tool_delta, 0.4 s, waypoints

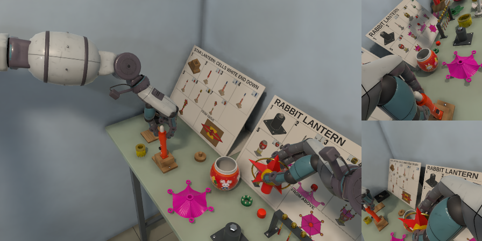R 217 498 457, -63 71 33, 46 0 89, 28, tips 22 31 153, 29 80 154, 6 80 154. L -60 623 736, -1 100 0, -98 -1 20, 8, tips 21 -39 153, 23 -79 154, 9 -55 79. Base. Camera 770, 0 61 79, 100 0 0

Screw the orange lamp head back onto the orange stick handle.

R500500500500500500485t502524493i500484495m500492497 L499498501500500580492t503478493i503522493m500500500 B500500500
